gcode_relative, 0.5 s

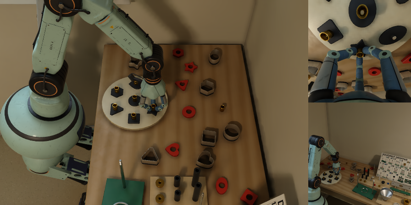R 331 -25 840, 1 -5 -100, 85 52 -2, 17, tips 0 -16 146, 15 8 146, -14 8 146. Base. Camera 340 -857 1987, 0 60 -80, 100 0 0

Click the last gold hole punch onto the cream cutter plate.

G91 G1 X64.6 Y3.6 Z34.0 A0.5 B0.3 C0.0 S31.7
M100 (thumb) 0.0 -5.1 0.0
M100 (index) 4.2 3.4 1.1
M100 (middle) -5.8 3.1 0.2
